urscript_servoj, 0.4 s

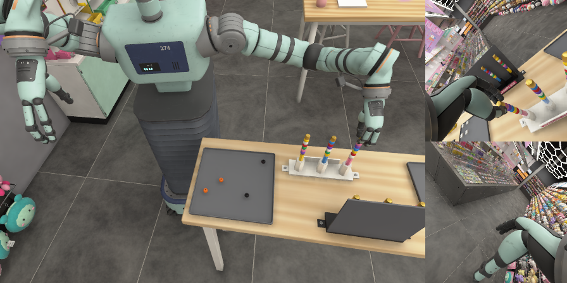R joints 138 56 -89 88 -112 98 -149, 527 -84 1251, 0 0 -100, 100 0 0, 81, tips 13 -10 103, 18 89 104, 3 90 105. L joints -1 66 43 97 105 -105 25, 394 592 989, -1 0 -100, -100 -3 1, 11, tips 13 -27 105, 20 -49 105, 5 -53 106. Torso joints 216. Base. Camera 866 249 1592, -62 -9 -78, -3 100 -9
servoj([2.4092, 0.9812, -1.5598, 1.5391, -1.9502, 1.7181, -2.5962]) # right
rq_move(0) # right
set_thumb([0.013, -0.010, 0.103]) # right
set_index([0.018, 0.089, 0.104]) # right
set_middle([0.003, 0.090, 0.105]) # right
servoj([-0.0093, 1.1589, 0.7518, 1.6851, 1.8372, -1.8275, 0.4287]) # left
rq_move(219) # left
set_thumb([0.013, -0.027, 0.105]) # left
set_index([0.020, -0.049, 0.105]) # left
set_middle([0.005, -0.053, 0.106]) # left
set_torso([0.216])
set_base([0.000, 0.000, 0.0000])

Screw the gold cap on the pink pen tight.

servoj([2.4106, 0.9806, -1.5599, 1.5380, -1.9503, 1.7189, -2.5970]) # right
servoj([-0.1129, 1.3248, 0.5900, 1.8924, 1.5136, -1.9204, 1.5609]) # left
rq_move(204) # left
set_thumb([0.013, -0.025, 0.105]) # left
set_index([0.020, -0.053, 0.105]) # left
set_middle([0.005, -0.054, 0.106]) # left
set_base([0.000, 0.000, 0.0001])
